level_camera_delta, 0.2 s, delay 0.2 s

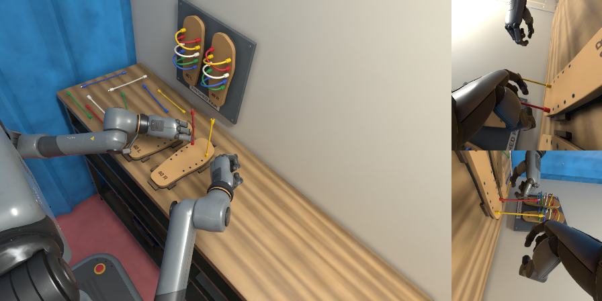R 129 641 484, 67 49 55, -47 -30 83, 8, tips 17 29 107, 25 64 109, 6 44 75, -13 40 67. L -38 693 646, 57 65 50, -82 47 33, 15, tips 17 -24 108, 26 -68 109, 6 -44 75, -13 -40 67. Base. Camera 779, 12 75 65, 99 -15 0

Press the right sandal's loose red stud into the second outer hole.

R500500500500500500501t500500500i500500500m500500500r500500500 L496455502443480481499t500500500i500500500m500500500r500500500 B500500500
